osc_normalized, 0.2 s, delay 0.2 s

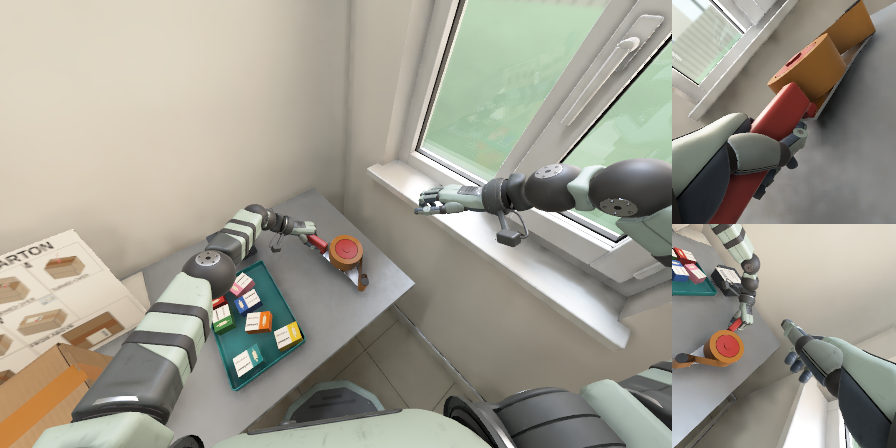R 437 -270 301, 13 11 -99, 75 64 17, 0, tips 54 80 67, 19 68 88, 4 71 93, -11 66 88. L 610 16 22, -4 -24 -97, -20 95 -23, 0, tips 47 -51 88, 17 -30 91, 4 -20 66, -5 -15 62. Base. Head -7 49. Camera 133 -11 674, 65 -7 -76, -11 -99 0

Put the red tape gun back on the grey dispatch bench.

[0.000, 0.000, 0.000, 0.000, 0.000, 0.000, 1.00, 0.000, 0.000, 0.000, 0.000, 0.000, 0.000, 0.000, 0.000, 0.000, 0.000, 0.000, 0.000, 0.000, 0.000, 0.000, 0.000, 0.000, 0.000, 1.00, 0.000, 0.000, 0.000, 0.000, 0.000, 0.000, 0.000, 0.000, 0.000, 0.000, 0.000, 0.000, 0.000, 0.000, 0.000, 0.000, 0.000]
